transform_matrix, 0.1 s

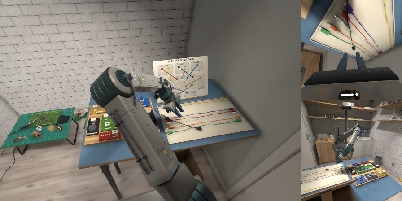R 496 -194 931, -24 -52 -82, 74 -65 20, 27. Base. Head -16 43. Camera 3 127 1550, 71 -20 -68, -28 -96 0
matrix: 0.633 0.735 -0.242 0.496 0.552 -0.648 -0.524 -0.194 -0.542 0.198 -0.816 0.931; gripper: 0.027
base: 0.000 0.000 0.000
head: -0.281 0.747

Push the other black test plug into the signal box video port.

matrix: 0.506 0.811 -0.294 0.481 0.559 -0.568 -0.604 -0.221 -0.656 0.141 -0.741 0.919
